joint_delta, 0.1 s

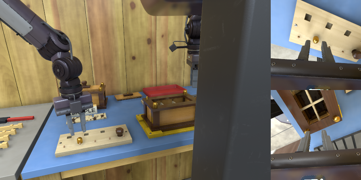R joints 97 28 -125 119 -59 -10 -84, 345 -106 168, 1 0 -100, 98 -18 1, 27. L joints 66 84 -123 121 -38 -28 -40, 223 338 66, 0 -1 -100, 44 -90 1, 27. Torso joints 939. Base. Camera -297 173 351, 95 -6 -29, -8 -100 -4

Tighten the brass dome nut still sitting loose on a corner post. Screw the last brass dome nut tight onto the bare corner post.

R509498481518515492244500 L503499498499497501505500 T498 B500500500
